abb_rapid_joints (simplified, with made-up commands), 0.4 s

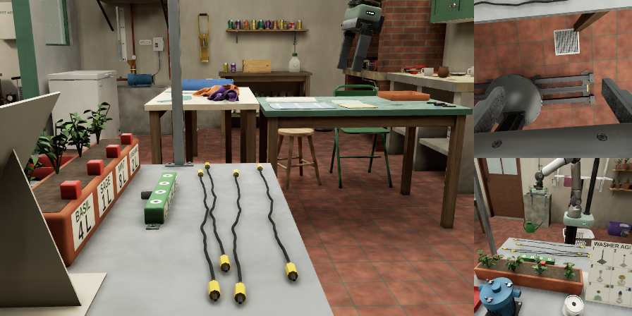R joints 65 5 9 116 11 54 -62, 305 -332 283, 20 0 -98, 0 -100 0, 110. Torso joints 495. Base. Camera 581 650 316, -3 -97 -24, -100 3 -1
MoveAbsJ [65.5,4.7,9.5,115.6,11.0,53.6,-62.2], v10, fine, tool0;
g_MoveTo 110.0;
Set_torso [494.7];
Set_base [0.0,0.0,0.0];

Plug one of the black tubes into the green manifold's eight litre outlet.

MoveAbsJ [61.4,6.7,14.5,121.8,29.8,36.8,-69.1], v300, fine, tool0;
